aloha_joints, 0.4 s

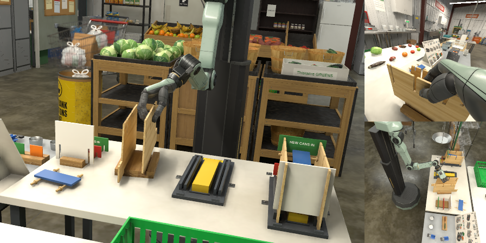R joints -13 8 107 -30 -75 77, 675 46 198, 45 20 -87, 53 -84 8, 0, tips 21 50 148, 28 70 148, 6 66 150, -16 78 146. Torso joints 751. Base. Camera 1909 780 624, -86 -42 -29, -46 88 7
[-0.223, 0.144, 1.861, -0.530, -1.303, 1.338, 0.00, 0.021, 0.050, 0.148, 0.028, 0.070, 0.148, 0.006, 0.066, 0.150, -0.016, 0.078, 0.146, 0.751, 0.000, 0.000, 0.000]

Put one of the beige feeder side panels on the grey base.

[-0.370, 0.183, 1.845, -0.650, -1.407, 1.464, 0.00, 0.023, 0.076, 0.137, 0.027, 0.054, 0.140, 0.007, 0.055, 0.144, -0.016, 0.078, 0.146, 0.751, 0.000, 0.000, 0.000]
